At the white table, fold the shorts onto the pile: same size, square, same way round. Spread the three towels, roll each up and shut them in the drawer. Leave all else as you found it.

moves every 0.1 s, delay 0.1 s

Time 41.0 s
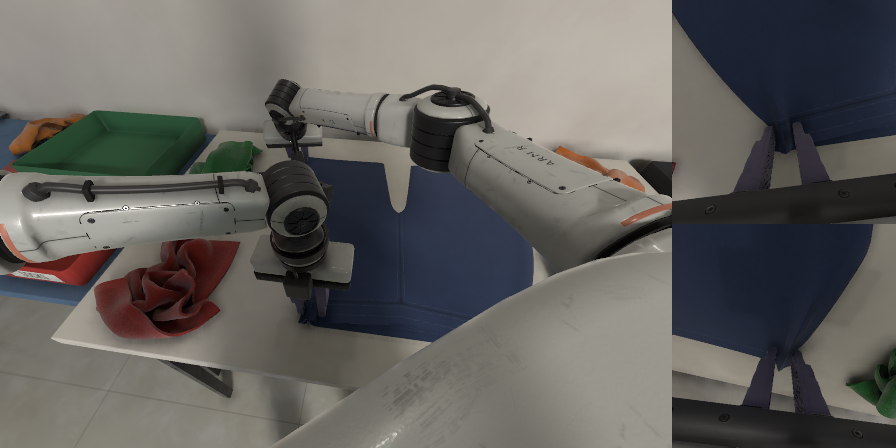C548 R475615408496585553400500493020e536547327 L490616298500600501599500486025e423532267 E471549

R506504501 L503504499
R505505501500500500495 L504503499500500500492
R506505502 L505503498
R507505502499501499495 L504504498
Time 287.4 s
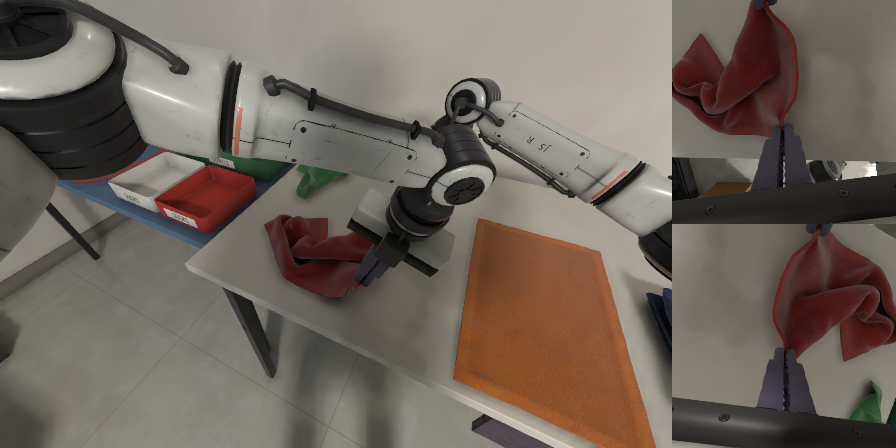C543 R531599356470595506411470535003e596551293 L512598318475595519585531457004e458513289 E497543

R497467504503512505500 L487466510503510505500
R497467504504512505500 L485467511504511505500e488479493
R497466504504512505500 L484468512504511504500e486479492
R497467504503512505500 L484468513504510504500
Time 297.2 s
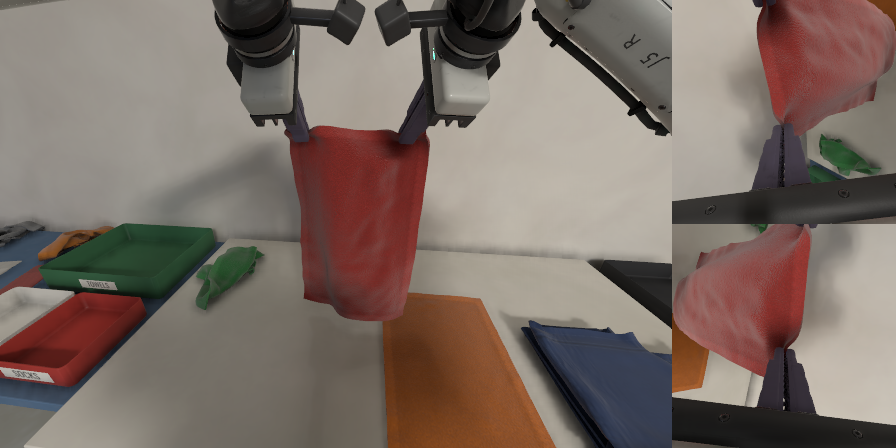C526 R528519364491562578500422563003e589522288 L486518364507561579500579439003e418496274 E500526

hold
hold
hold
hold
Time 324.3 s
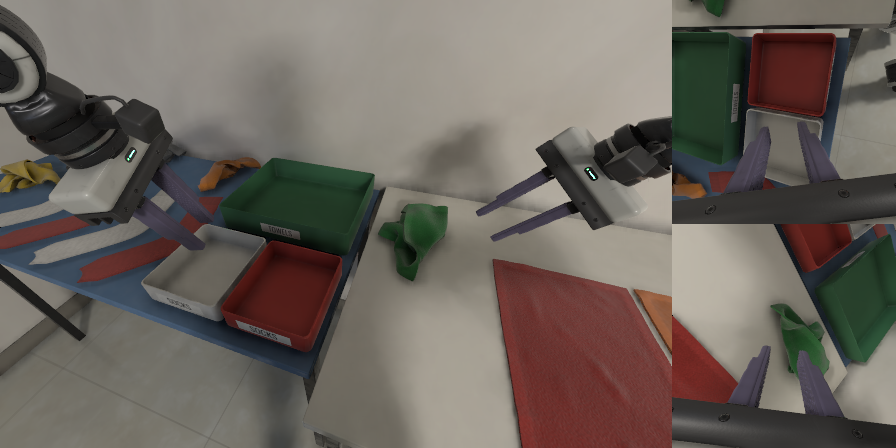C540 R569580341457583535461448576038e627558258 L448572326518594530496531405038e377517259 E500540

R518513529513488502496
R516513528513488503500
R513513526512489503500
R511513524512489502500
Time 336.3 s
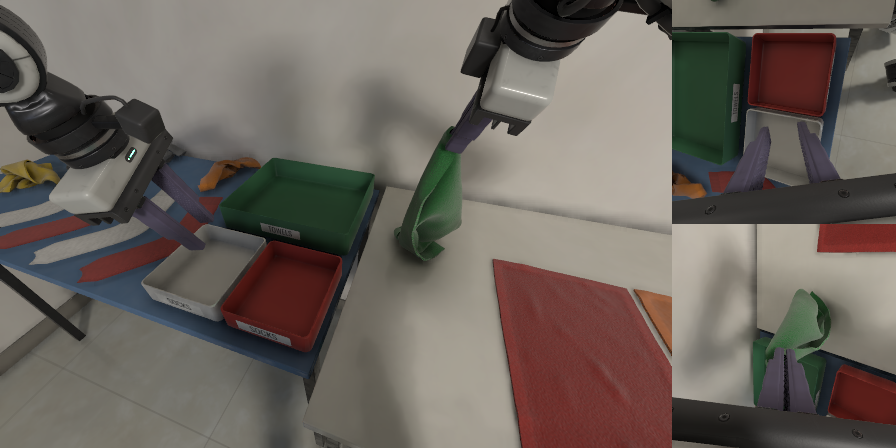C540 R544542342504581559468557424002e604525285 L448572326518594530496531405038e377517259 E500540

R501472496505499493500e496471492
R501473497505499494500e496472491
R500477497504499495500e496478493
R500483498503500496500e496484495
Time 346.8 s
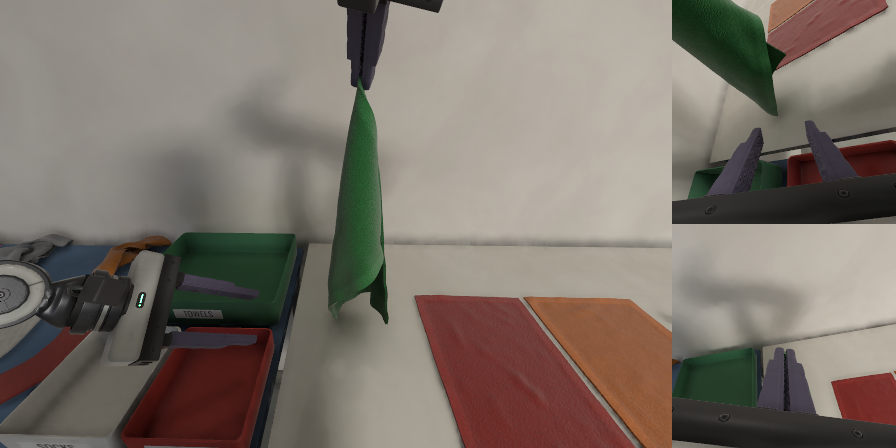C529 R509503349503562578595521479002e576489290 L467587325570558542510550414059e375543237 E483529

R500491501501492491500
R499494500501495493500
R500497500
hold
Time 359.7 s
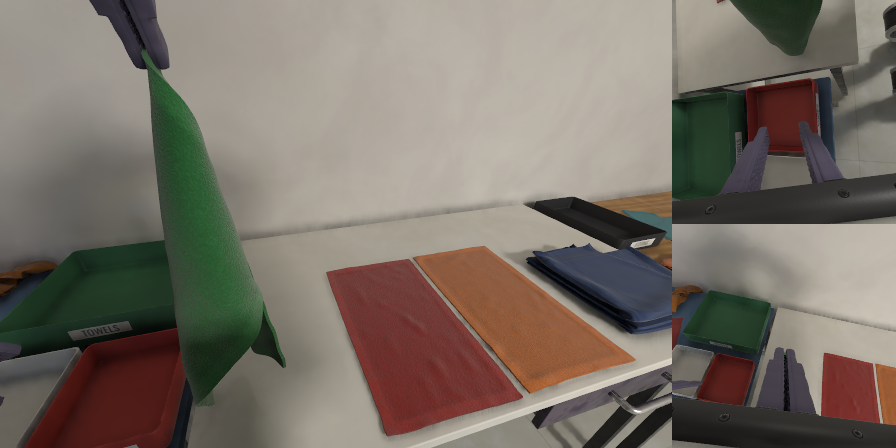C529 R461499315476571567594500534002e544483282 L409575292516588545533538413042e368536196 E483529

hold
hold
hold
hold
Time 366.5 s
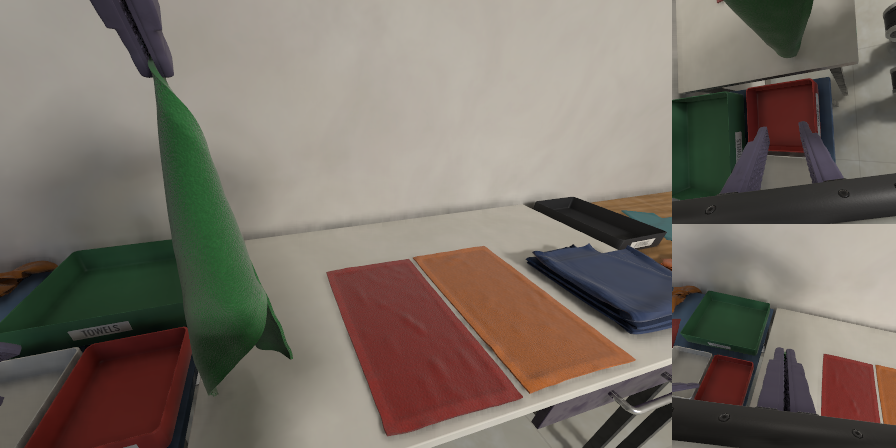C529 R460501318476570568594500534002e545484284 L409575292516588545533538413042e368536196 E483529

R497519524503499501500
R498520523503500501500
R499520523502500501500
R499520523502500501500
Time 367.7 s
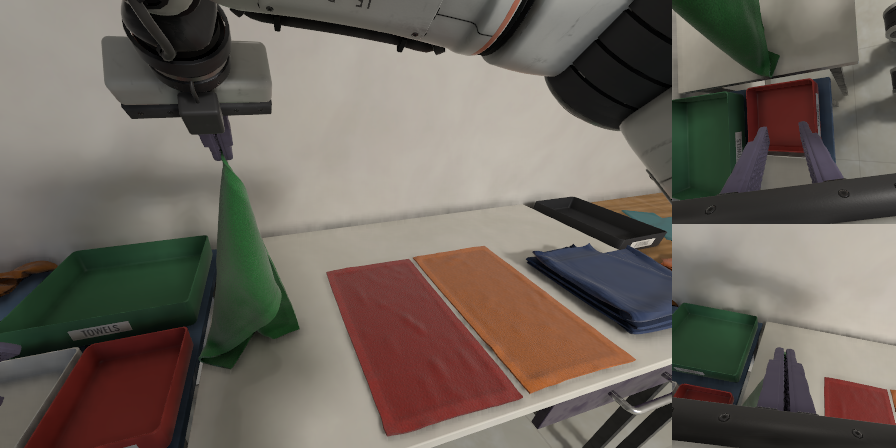C529 R458528348475562574595500532002e550498299 L409575292516588545533538413042e368536196 E483529

R500523521502500501500
R500523521502501501500
R500522521503501500500
R500522521503500500500
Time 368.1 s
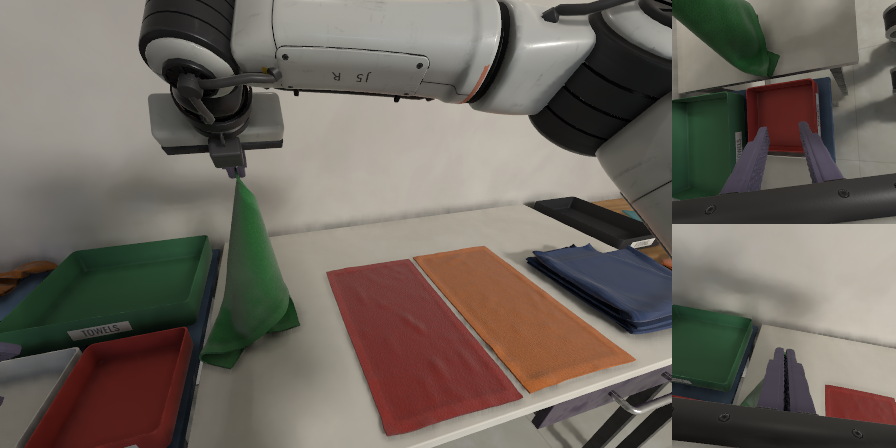C529 R459538358475560576595501531002e550504303 L409575292516588545533538413042e368536196 E483529

R501523521
R501523521501500501500
R500523521
R499523521501500500500
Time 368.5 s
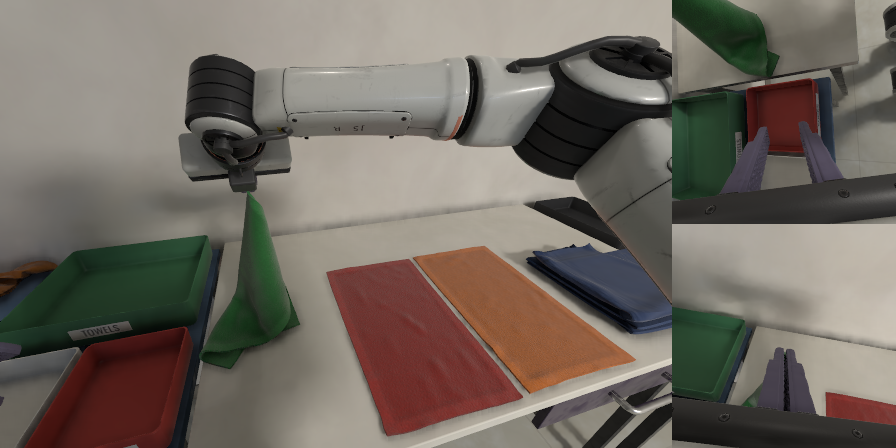C529 R459548367475557578595500531002e550509307 L409575292516588545533538413042e368536196 E483529

R499523520502500500500
R499523520
R499524520
R499524520
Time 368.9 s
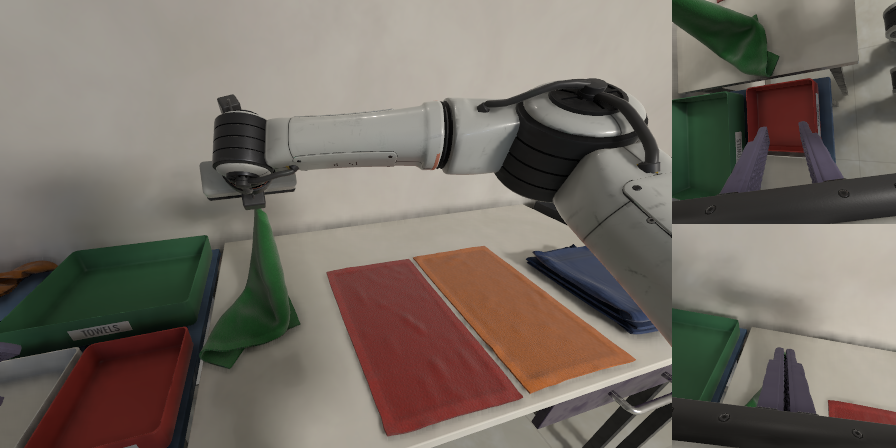C529 R458558376475556579595500530002e549516310 L409575292516588545533538413042e368536196 E483529

R500524519501500500500
R500524519502499500500
R499524519
R499524520501500501500
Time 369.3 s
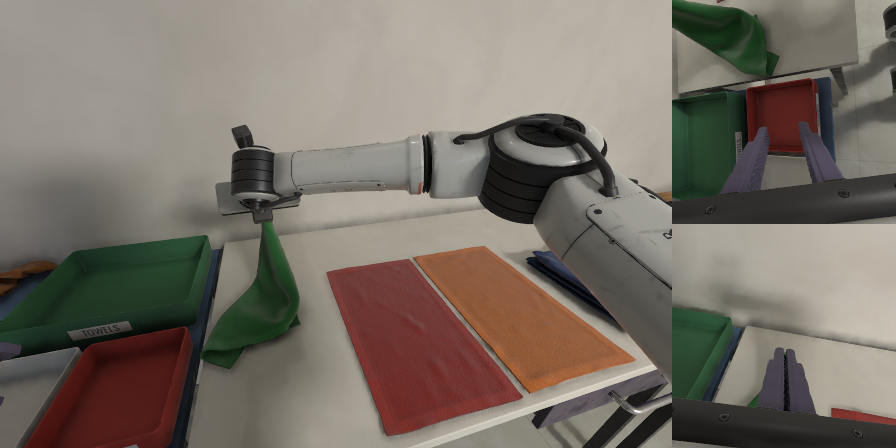C529 R458569385475555579595500531002e547523312 L409575292516588545533538413042e368536196 E483529

R499524519501500501500
R499525519
R499525519501500500500
R499524518
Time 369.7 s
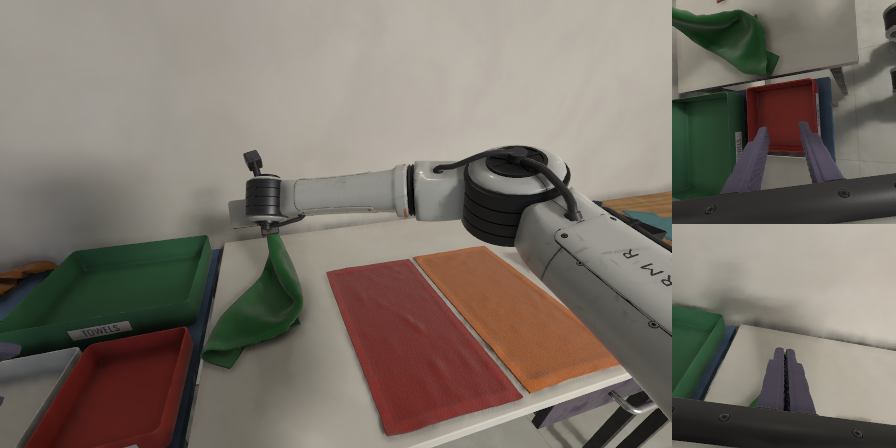C529 R457581394474554580595500530002e543532313 L409575292516588545533538413042e368536196 E483529

R499520514501500500500
R500514510
R500507505501499500500
hold
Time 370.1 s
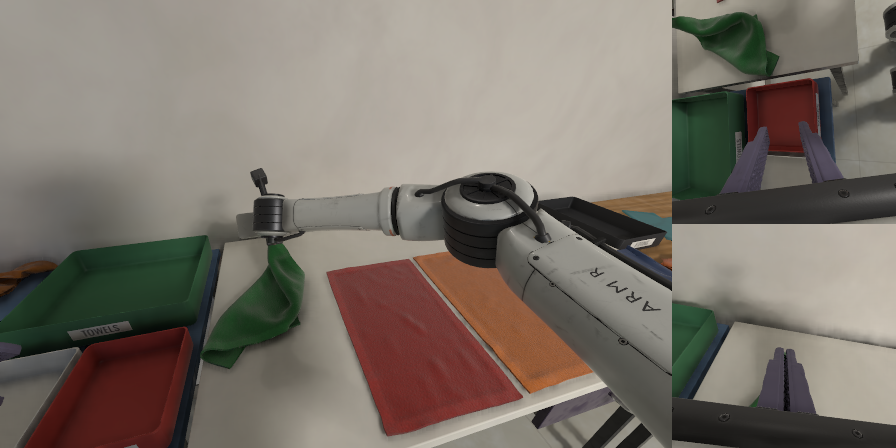C529 R457588399474553581595500530002e541537313 L409575292516588545533538413042e368536196 E483529

hold
hold
hold
E508506
E529522
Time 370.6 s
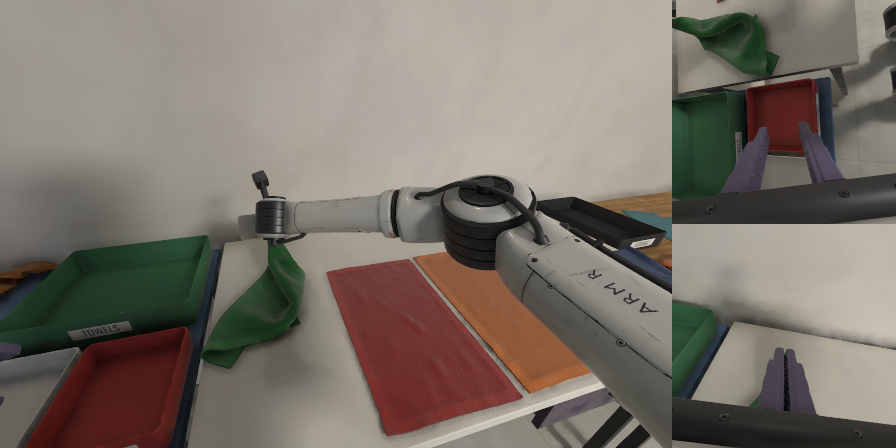C529 R457589400474553581595500531002e541537313 L409575292516588545533538413042e368536196 E483529

E554540
E567549
E558542
hold
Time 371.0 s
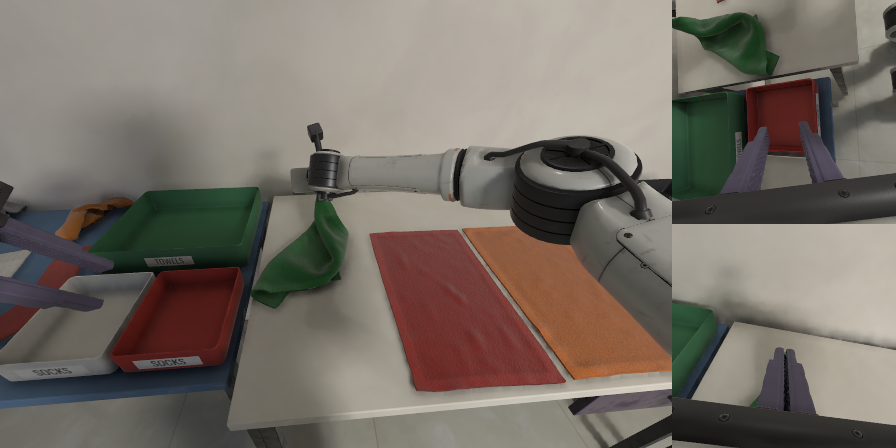C538 R496585406492553584600500510002e559533304 L425571311525588540513538408042e365532226 E495538

hold
hold
hold
hold
hold
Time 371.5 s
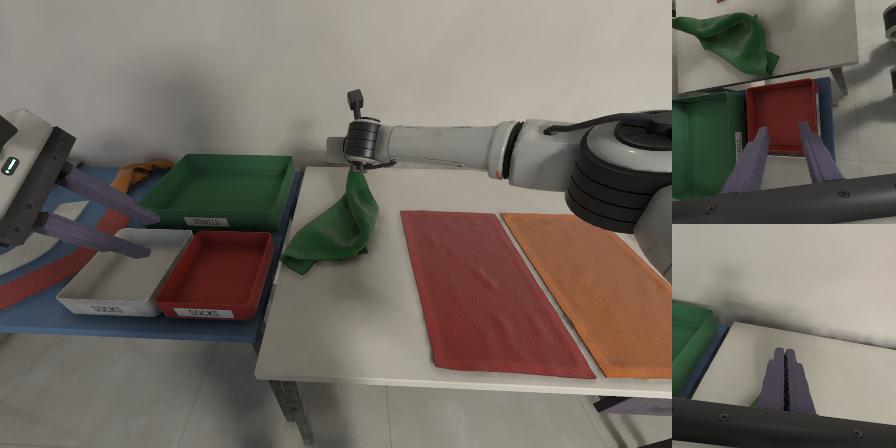C541 R511583406499553585600500501002e566532299 L433570318529588538505538408042e365531238 E500541

hold
R500491505502499500500
R500481511505498500500
R500475515507497500500
R500474518508496500500
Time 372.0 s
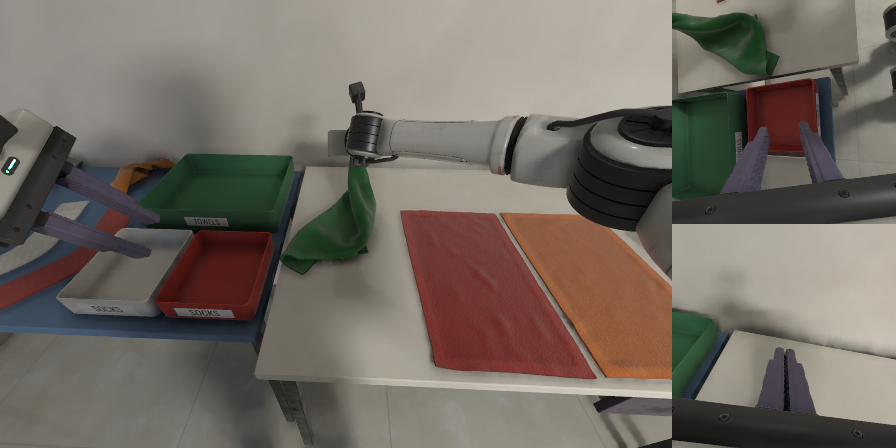C541 R511577410497548588600500503002e565530299 L433570318529588538505538408042e365531238 E500541

R501477519509496501500
R500482518509496501500
R501487517509496500500
R501491517509496500500
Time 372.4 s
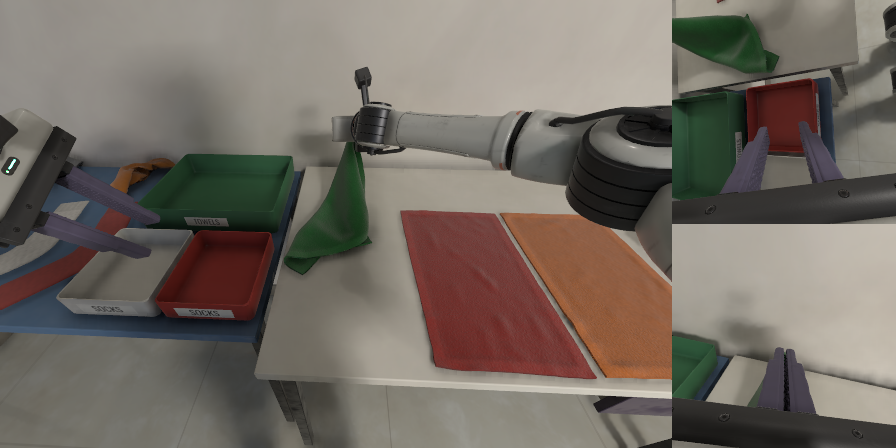C541 R511569417492537592600500508002e565531299 L433570318529588538505538408042e365531238 E500541

R501496516509496501500
R501501515507496501500
R501507515505496501500
R501513515504497501500
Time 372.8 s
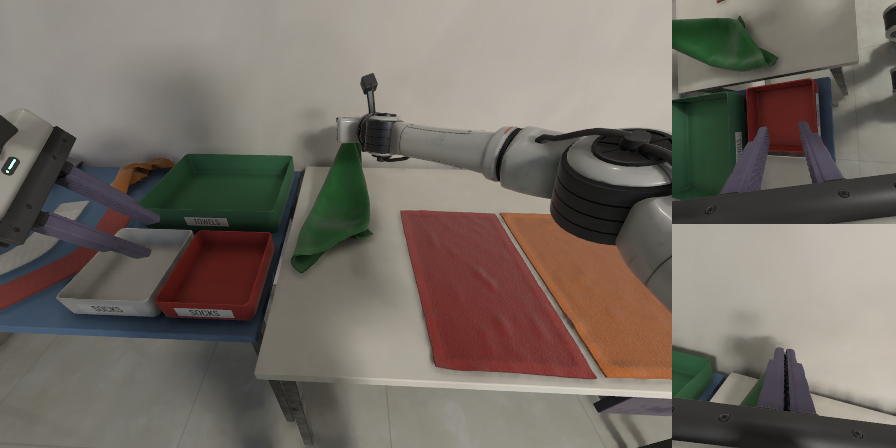C541 R512568424486527595599500514002e564535299 L433570318529588538505538408042e365531238 E500541

R502520513504497500500
R502525512503497500500
R501523508502497500500e480512499
R501515505e479498498
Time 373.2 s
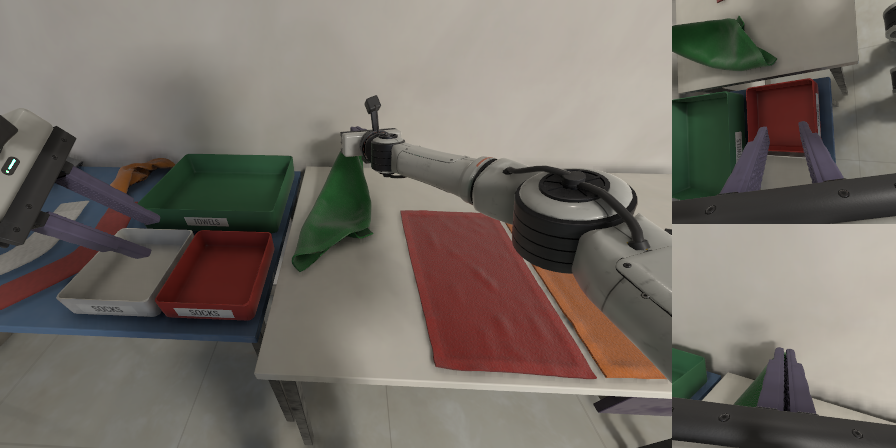C541 R512579430481522596598500519002e555546299 L433570317529588538505538408042e365531238 E500541

R503509504e478497498
R502505503500500501500e482500498
hold
hold
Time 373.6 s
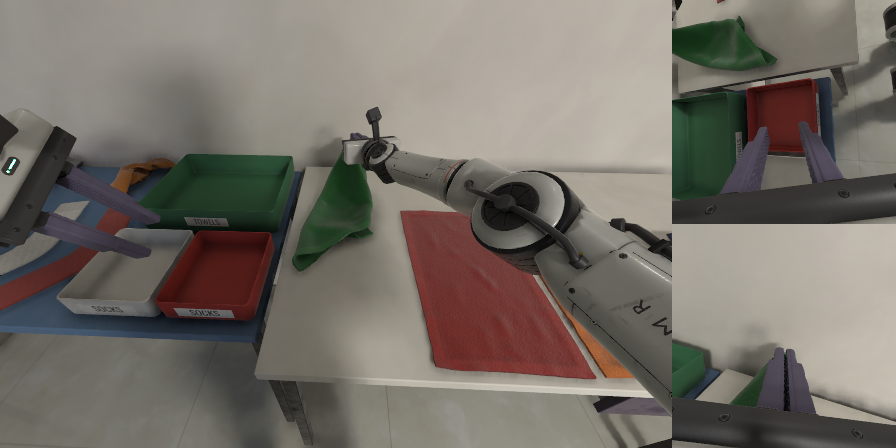C541 R513581431481521596598500520002e549546298 L433570318529588538505538408042e365531238 E500541

R500500500
hold
hold
hold
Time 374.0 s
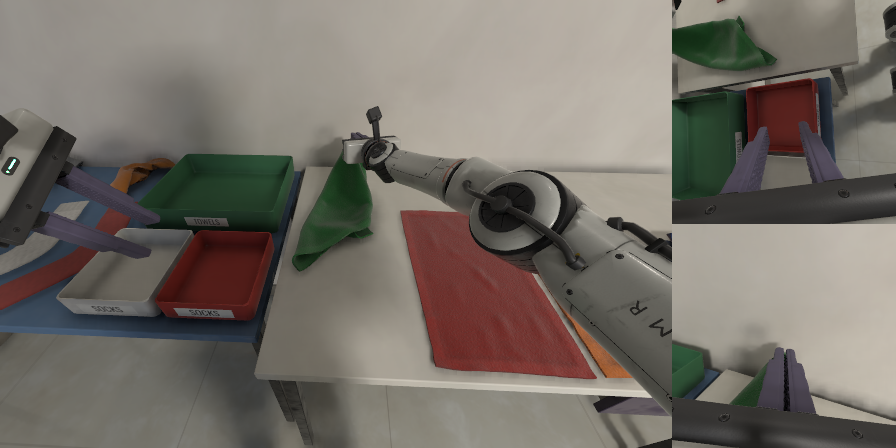C541 R513581431481521596598500519002e548546298 L433570318529588538505538408042e365531238 E500541

hold
hold
R500501499
hold
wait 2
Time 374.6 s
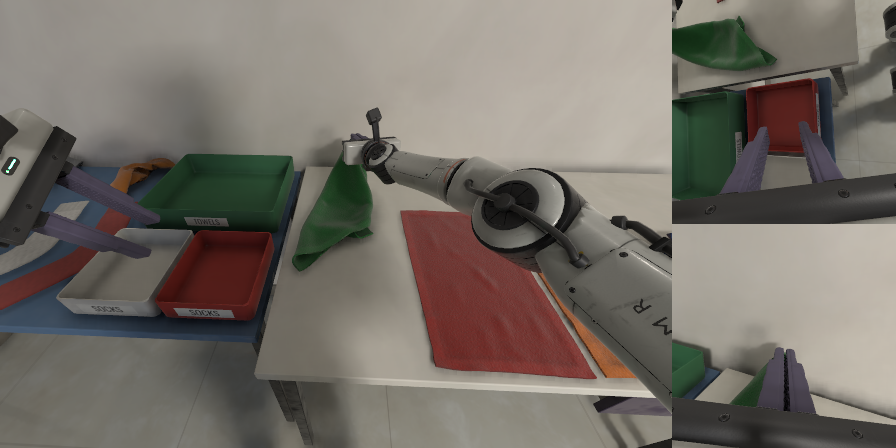C541 R513581431481521596598500519002e549545298 L433570318529588538505538408042e365531238 E500541

hold
hold
R499499501500500500533
hold
hold
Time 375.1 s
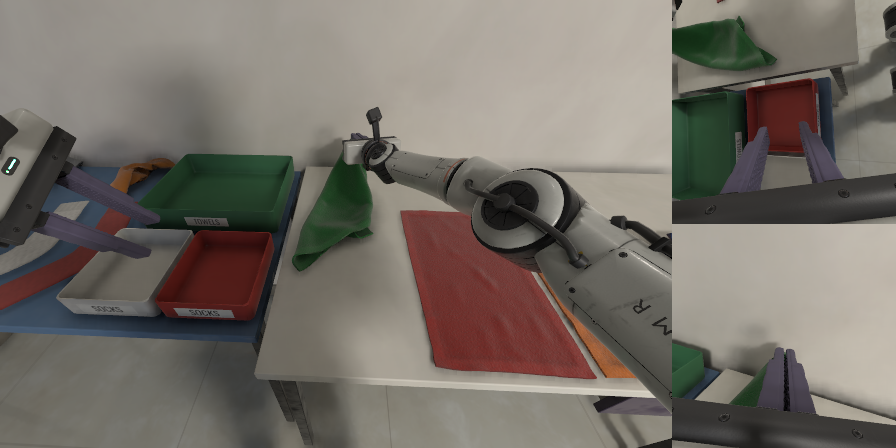C541 R513581431481521596598500519002e548545298 L433570318529588538505538408042e365531238 E500541

R500501499
hold
hold
hold
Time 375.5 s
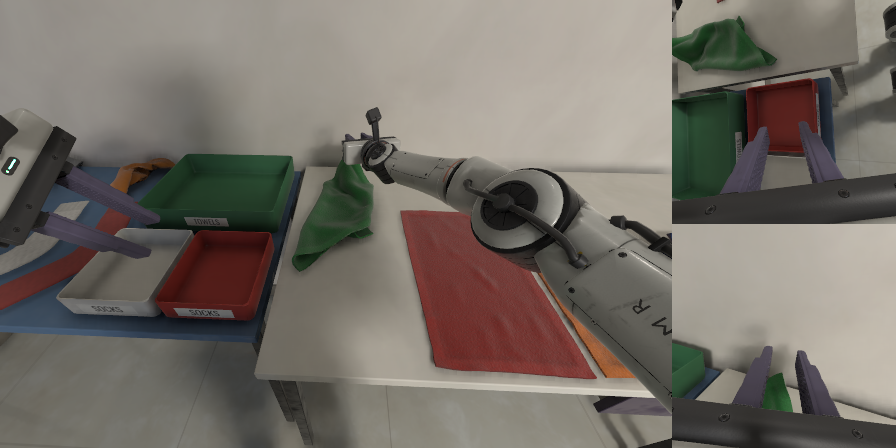C541 R513581431481521596598500519035e549545298 L433570318529588538505538408042e365531238 E500541

hold
hold
hold
R502496495498501503500 L503500501500496500500
R504491489495503506500e518467504 L507500502499493501500
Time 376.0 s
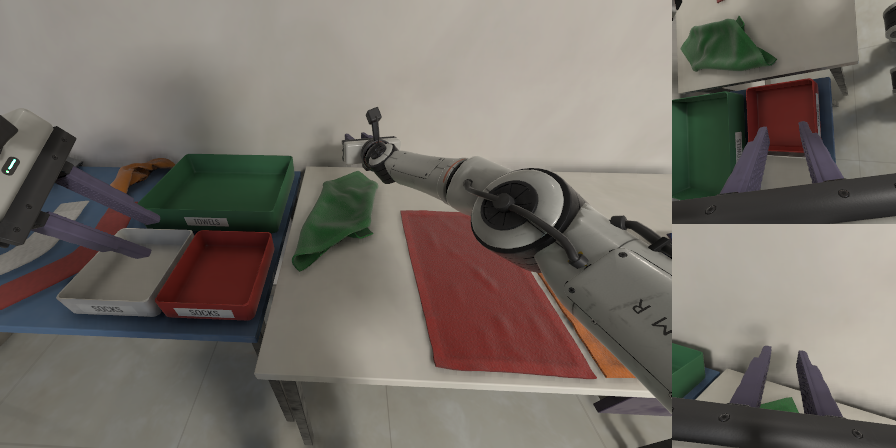C541 R513581431481522596598501519035e549545298 L433570318528588538506538408042e365531238 E500541

R507486484492505508500e521458501 L511500503499490501500
R507487480489506509500e520459499 L513502503498487501500
R507488479488507510500e518462495 L514503504498486501500
R506490479489507510503e516468493 L516503505499486501500
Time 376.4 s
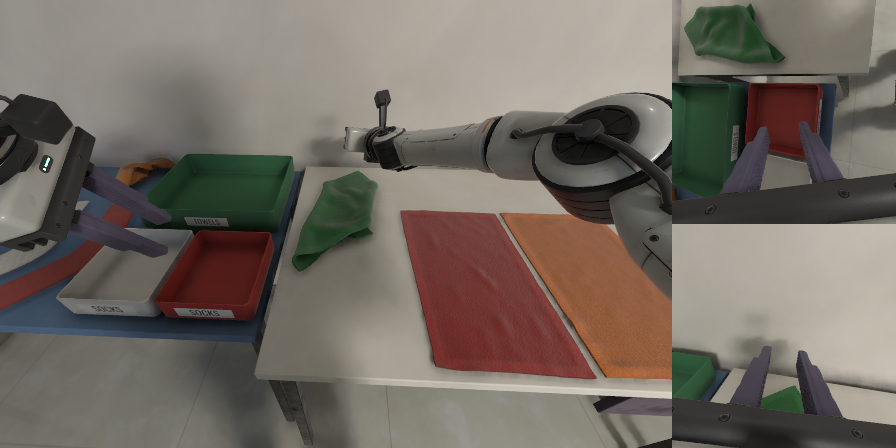C541 R516575424485532594598515510035e557529298 L438570319521589540521536409042e367528244 E500541

R506492479489506510500e517475494 L516504506499486501500
R505495479488506511500e519481494 L516504506498487502500
R505498479488506511500e520487495 L517504506497489501500
R505500479488505510500e521492495 L518505507497491501500
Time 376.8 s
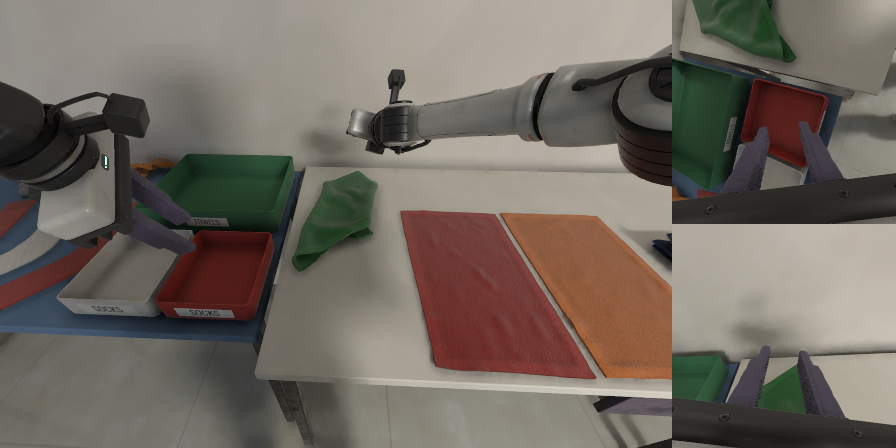C541 R518573413488547588594533495038e567517296 L446572322510591540539534415042e374520257 E500541

R505502479488505510500e522496495 L518506507497493501500
R505503478487505510500e522499496 L519507508497494501500
R506503478487504510500 L520508509497495500500
R506504479487504510500 L521509510497495500500
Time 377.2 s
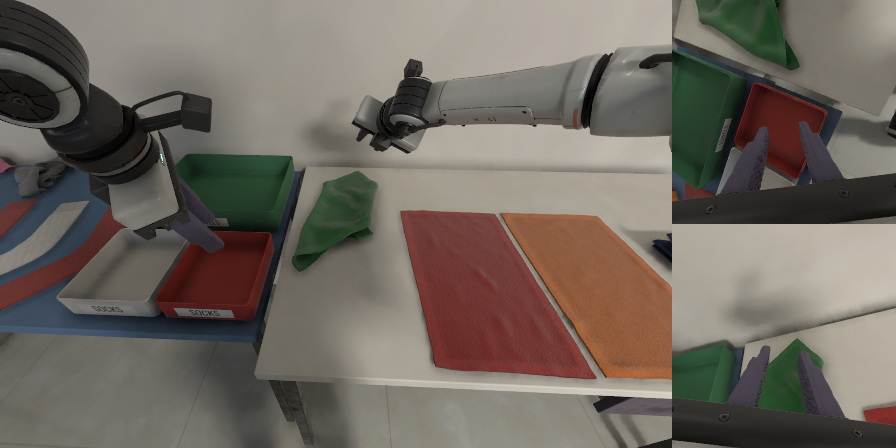C541 R521573404486560578588545481038e576515294 L454575325505593537547530417042e383516268 E500541

R505505479488504510500 L521509510497495500500
R504506478488504510500 L521510510497495501500
R504507478487505510500 L520511510497495501500
R503507479487505510500 L520511511498495500500
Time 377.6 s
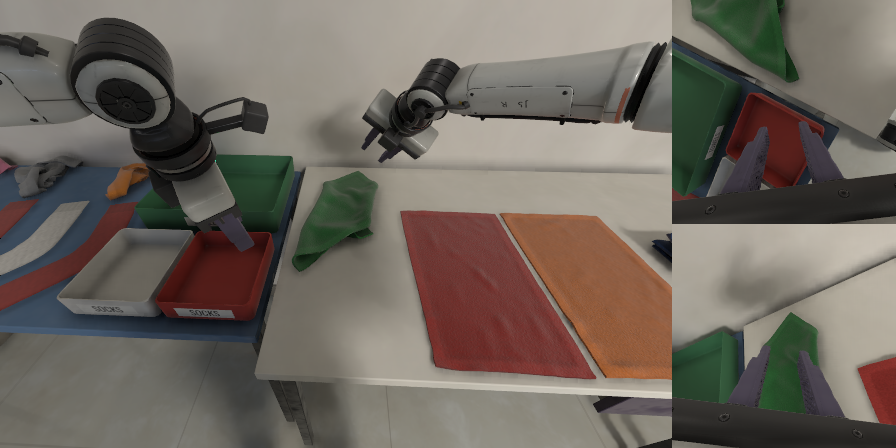C541 R523576394481571567578552467038e583515292 L463580330500595532553527420042e394514278 E500541

R502508479487504510500 L520512511498495500500
R501508480488504509500 L519512511497495500500
R500510480487505507500 L518513510497495500500e524499514
R499512480486507506500 L517514509498495500500e523501513
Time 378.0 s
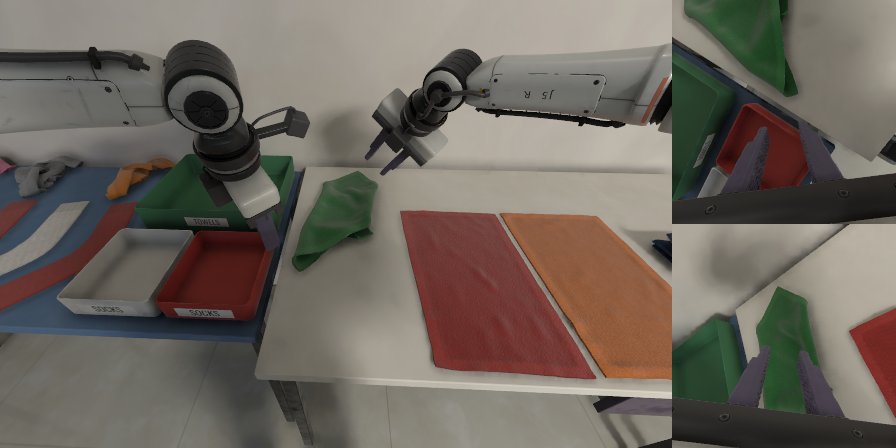C541 R523579386475579556569555454038e587516291 L470584334498596528559524423042e401515284 E500541

R499515480486507505500 L516516509498495500500
R499520481486507504500 L516518509497495500500
R499525481485507504500 L515519510497496500500
R498527481485507504500 L515521509497496500500
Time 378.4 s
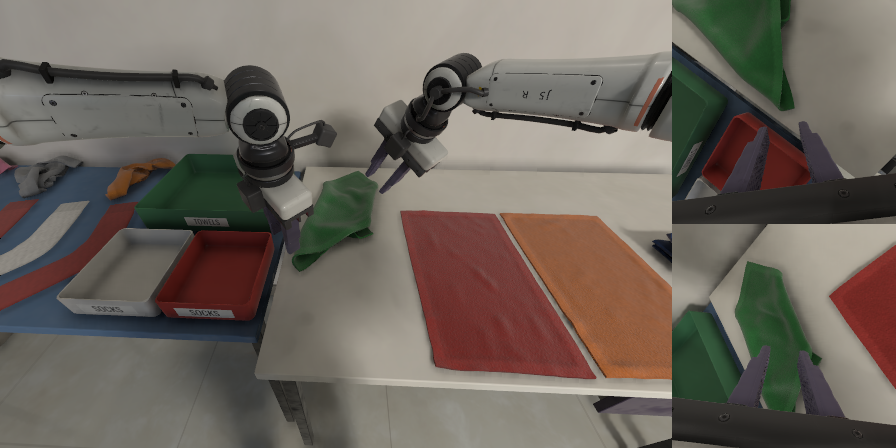C541 R523586378474588541560548436038e587518291 L477592338496597524564521426042e411517290 E500541

R499529482486508503500 L514522509498495500500
R499530483487507503500 L514521509498495500500
R499526486489506503500 L511518507498497500500
R498519489492504502500 L508513505499498500500
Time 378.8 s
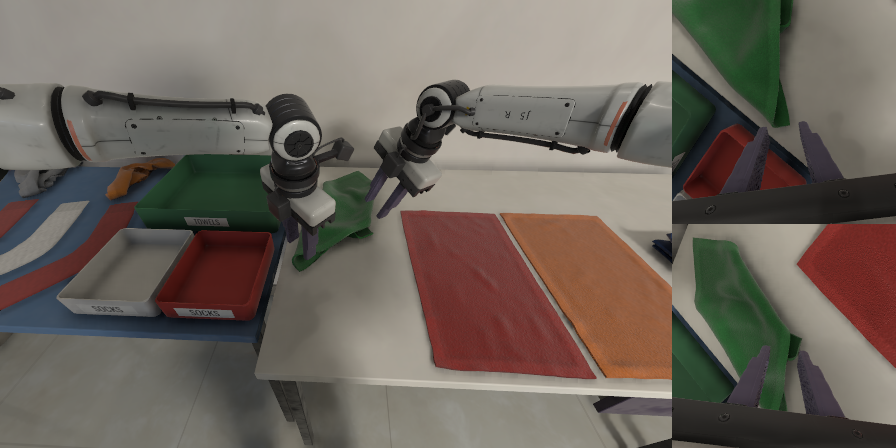C541 R523599370473593525550536421038e585524294 L483601342494598519569518430042e421522294 E500541

R499509494495502501500 L504507503
hold
L500500500500500500500
R500500500
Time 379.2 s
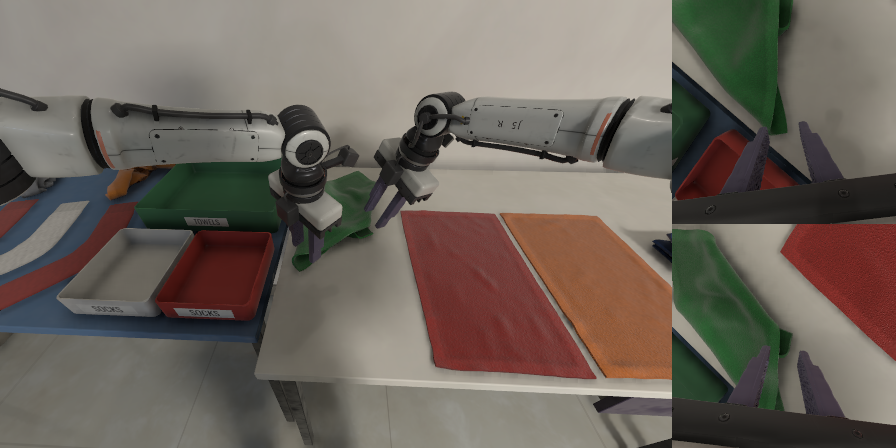C541 R522602368473594520547531417038e585527295 L485604343493598519570518431042e424525296 E500541

R500501500
R500505500499501497500 L500503500498499499500
R499509499497502495500 L501507500497498499497
R498514499495503492500 L502512500496497499500e506505502
R499517499494504490500 L502514499495497500500
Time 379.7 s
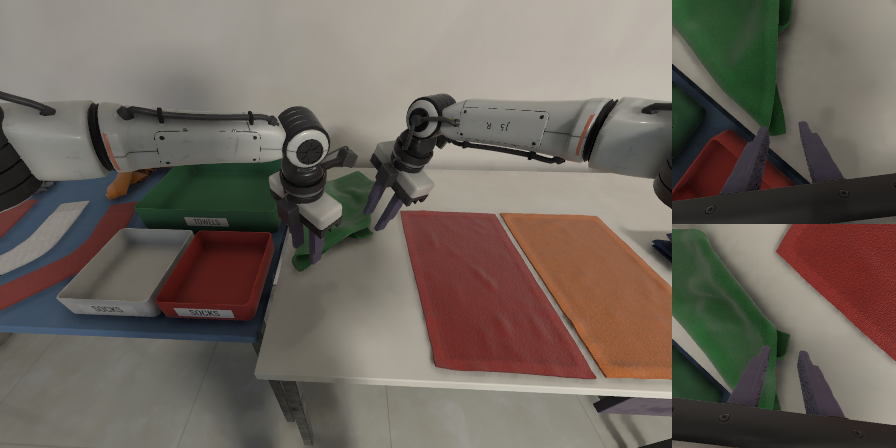C541 R522605368478596518547526416038e582527295 L485606343494599515572515432042e424526296 E500541

R499518499494504490500 L502516499494497500500
R499517500494504490500 L501517500494497499500
R500518500495504492500 L501516500495497499500
R499517500496503494500 L500516500497498499500
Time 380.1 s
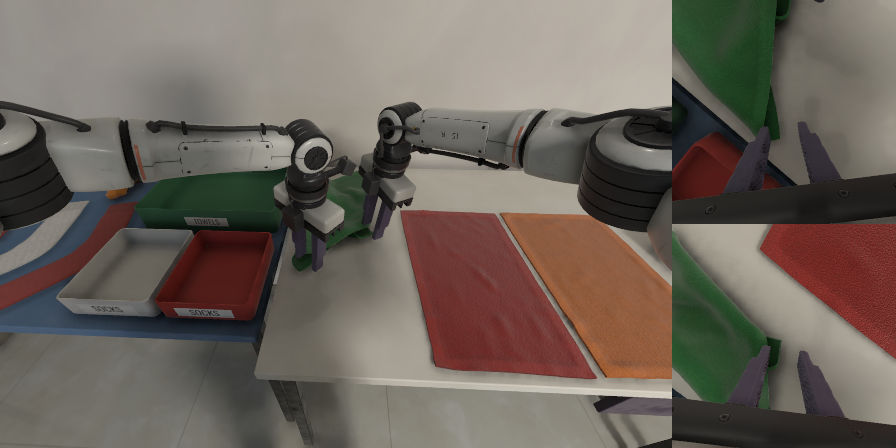C541 R521612367493599509544511411038e568531298 L486612343495600506575508434039e428530297 E500541

R501514500 L500514500
R500510501 L499510501
R498505506 L496505503
R495502510 L492502506
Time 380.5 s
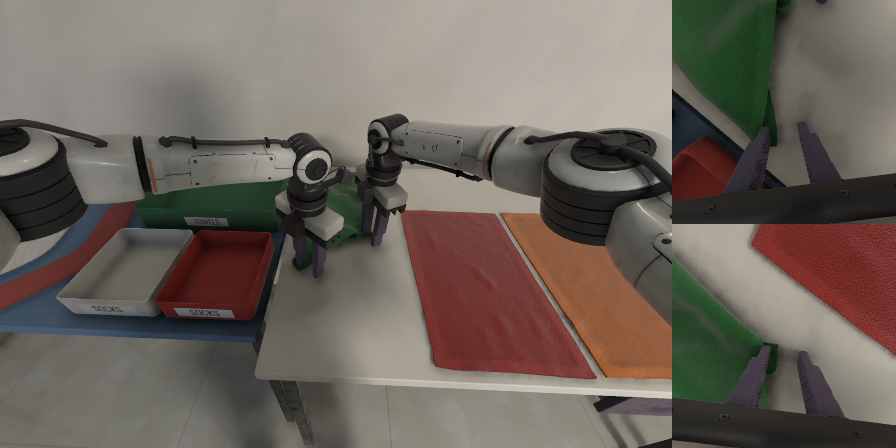C541 R521618368497600507543507410038e561536299 L486618343495600504576507435039e429534298 E500541

R495501509 L491501507
R496501507 L494501506
R499502505503500501500 L497501504501500502500
R499503503505500502500 L498502502503500504500
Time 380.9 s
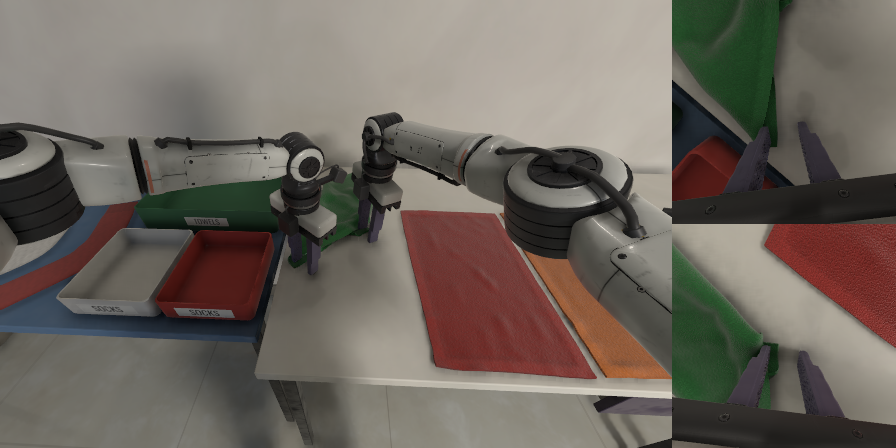C541 R519618371497600507543508410038e553540299 L483618346495600505576507435039e428535298 E500541

L500501500503500504500
R500501500
hold
hold
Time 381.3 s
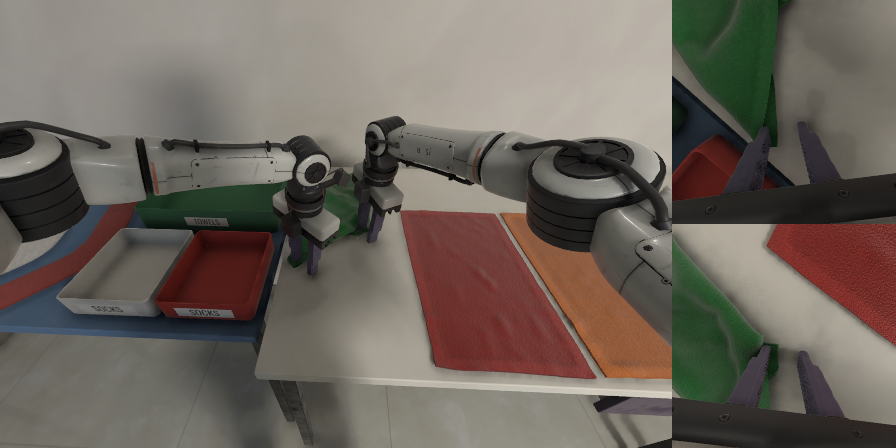C541 R519619372495599511543512410038e558538299 L483618346491599508575512435039e429534298 E500541

L500498500
L499496500
L495497501
L491501502e494498499
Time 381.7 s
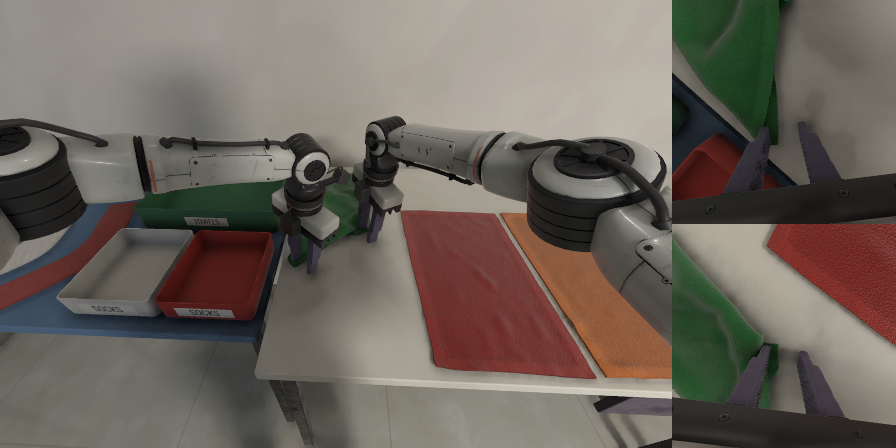C541 R519619372495599511543512410038e558538299 L482617346491599508575512435039e428534298 E500541

L493504502e496498499
L498505501
L500504500
hold
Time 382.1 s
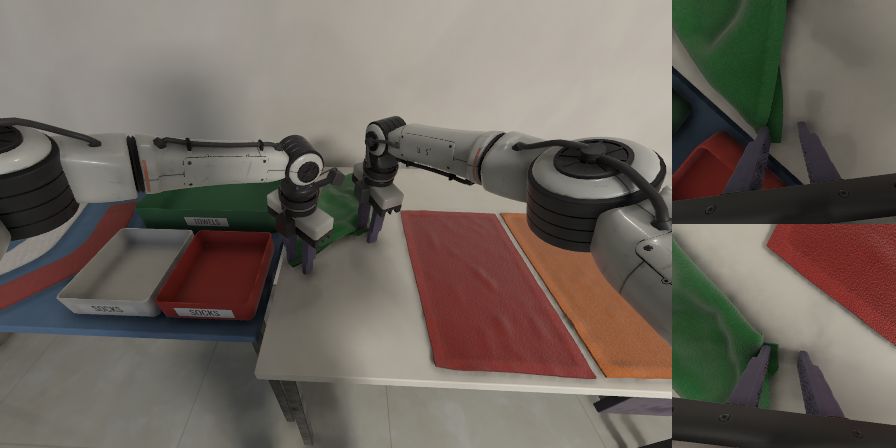C541 R519619372495599511543512410038e558538299 L480619346491599508575512435039e428533298 E500541

hold
L500502500
hold
R500502500 L500503500
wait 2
R500502500500500500500
R500502501501500500493 L499503501500500500493
R499502502 L498503502501500501500
R498502504501500501487 L497503503501500502486
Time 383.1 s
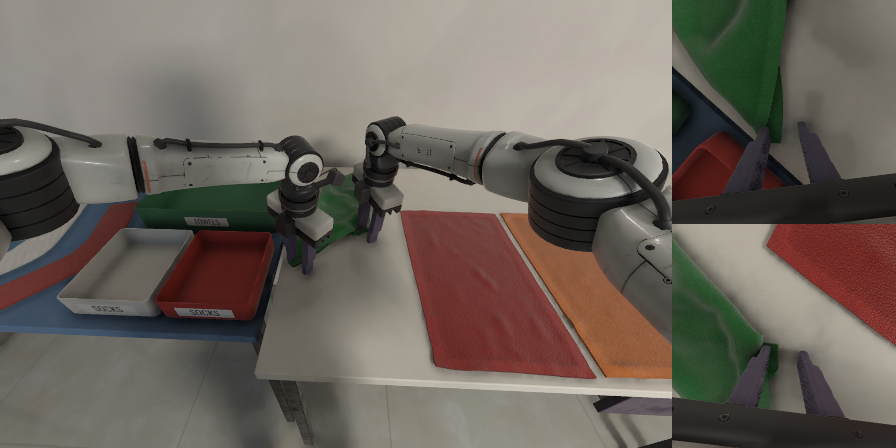C541 R519619372495599512543513411039e558538300 L480619347491599508576512436039e427534298 E500541

R498502505502500501500 L496503504502500502500
R499501504503500501493 L495503505503500503480
R498501505504500502500 L496502503502500503500
R499501504504500502494 L496502503502500503492
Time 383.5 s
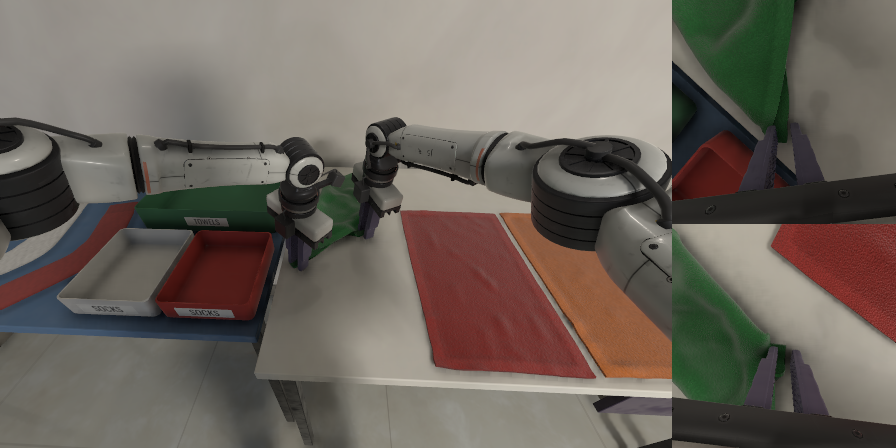C541 R519619373493599515543517411018e561537299 L479619347488599511575516436020e428533298 E500541

R499501504504500502500 L495502504503499504500
R498501504504500502495 L497501503504500504496
R498501504504500502500 L496502504504500504500
R498501503503500501495 L497501503502500503495
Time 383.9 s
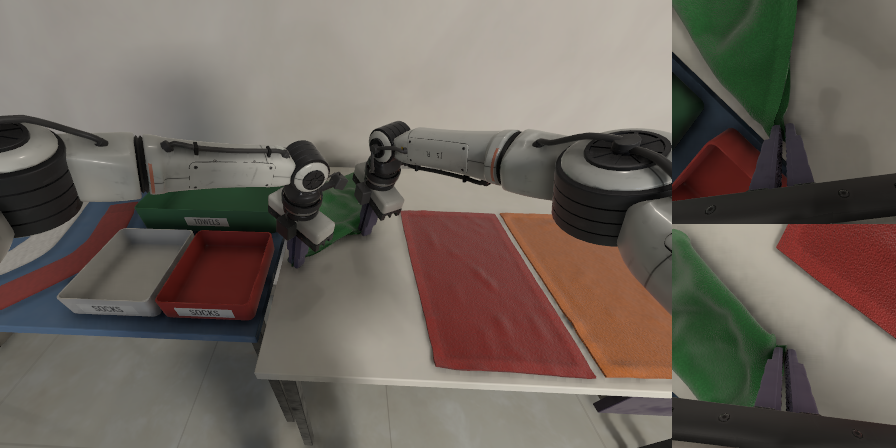C541 R518619375490597521542523412006e564536299 L477619348483598514574522437007e429532298 E500541

R499501502502500501500 L497502503501500502500
R499503501
hold
hold
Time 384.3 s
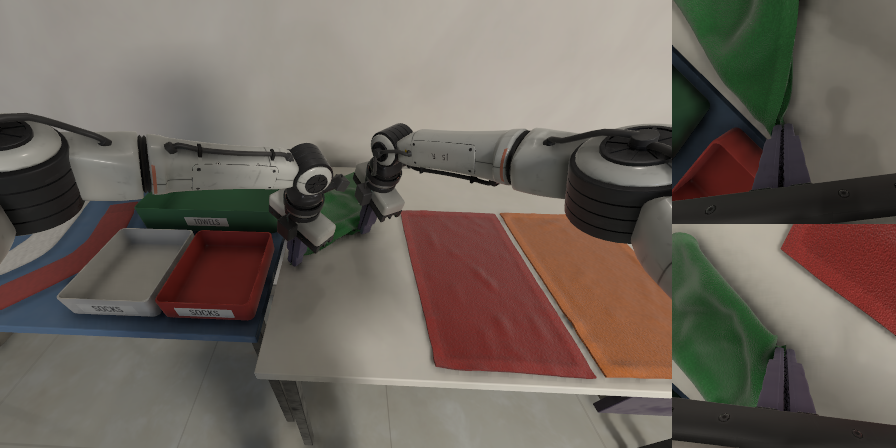C541 R518618375489596524542527413002e566535299 L477619349481597517573525437003e430532298 E500541

hold
R501495499 L500495500501501501500
R502487498500500501500 L500486499501503501500
R504478498501499502500 L500477499502504501500
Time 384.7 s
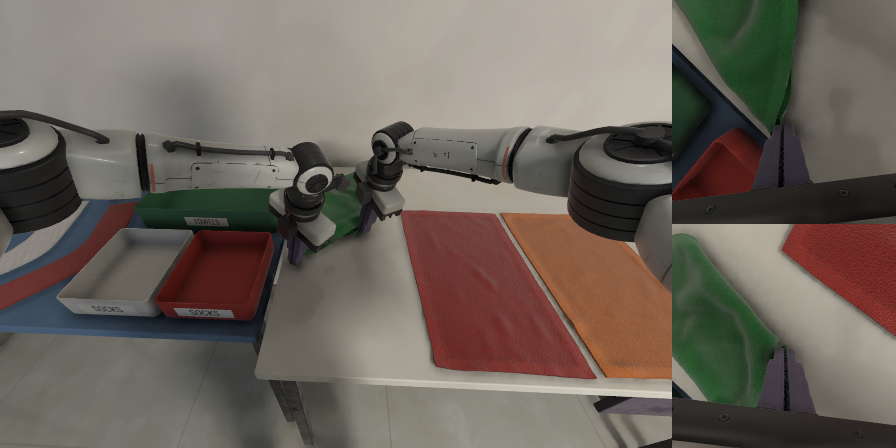C541 R518617375489596524542527413002e567534299 L477617349480596518572527436003e430531298 E500541

R504472498502499502500 L500471499503505501500
R505470498502499502500 L500469499503506502500
R505470499502500502500 L500469500502506502500e496480495
R506470500502502502500 L500470501503507502500
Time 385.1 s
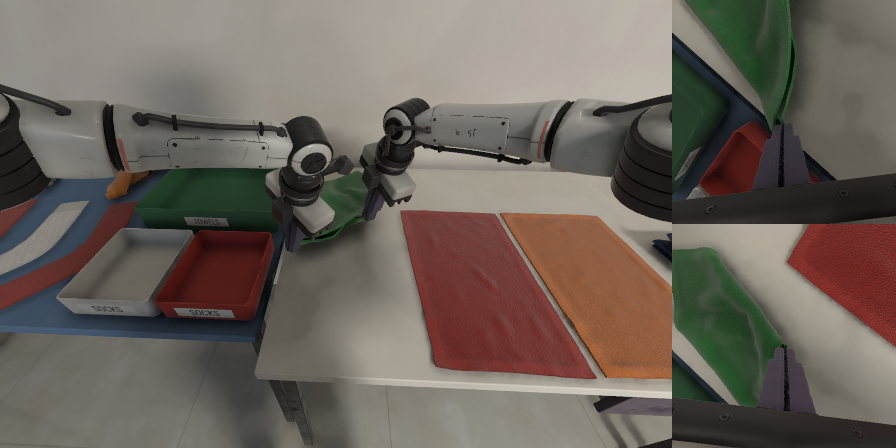C541 R520605374486595527542530414002e573528297 L477605348480595523566530432003e427525296 E500541

R506470500503503502500 L500471502504509502500
R506471499503503502500 L499471505504510502500
R507471500503504502500 L500470507503510502500
R508471500503504502500 L500471508503510502500
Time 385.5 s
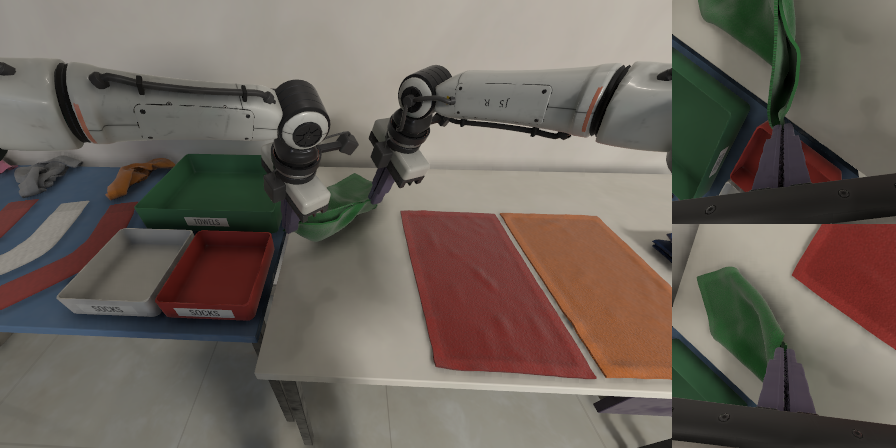C541 R523592374484594531537535414002e579520295 L477592350481593531556536425003e424518294 E500541

R508470500503504502500 L500471509504510501500
R507471500504504502500 L500471511504510501500e495485493
R506471500504504502500 L500471512504509502500
R507471500503504502500e508484490 L501471511504509502500
